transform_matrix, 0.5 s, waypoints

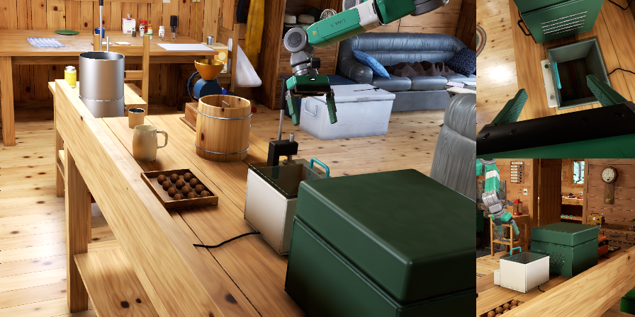R 63 -409 314, 47 -30 -83, -52 -86 1, 110. Base. Camera 709 -1831 751, -49 80 -34, 83 55 8
matrix: 0.714 -0.518 0.471 0.063 -0.425 -0.856 -0.296 -0.409 0.556 0.011 -0.831 0.314; gripper: 0.110
base: 0.000 0.000 0.000

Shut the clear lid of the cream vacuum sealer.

matrix: 0.713 -0.514 0.476 0.061 -0.423 -0.858 -0.292 -0.409 0.559 0.007 -0.829 0.331
